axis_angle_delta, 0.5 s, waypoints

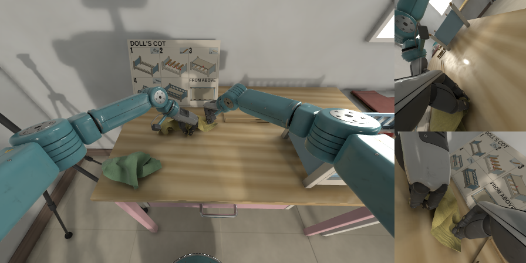R 676 -59 795, 0 0 -100, 87 50 0, 0, tips 12 47 124, 22 47 125, 2 48 125. L 610 34 797, 14 0 -99, -9 100 -1, 0, tips 15 -37 126, 22 -51 126, 4 -48 126. Base. Head 0 49. Camera 172 0 1297, 66 0 -75, 0 -100 0

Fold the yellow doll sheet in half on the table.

right position: -0.1 -0.1 -0.2; rotation: -0.26 0.93 -0.27 0.2; thumb: 0.6 2.9 -1.4; index: -0.3 -1.8 -0.9; middle: 0.3 -1.0 -0.5
left position: 0.0 0.0 0.0; thumb: 0.5 -4.0 -2.1; index: -0.4 2.7 -1.4; middle: 0.2 1.4 -0.8
base: 0.0 0.0 0.0
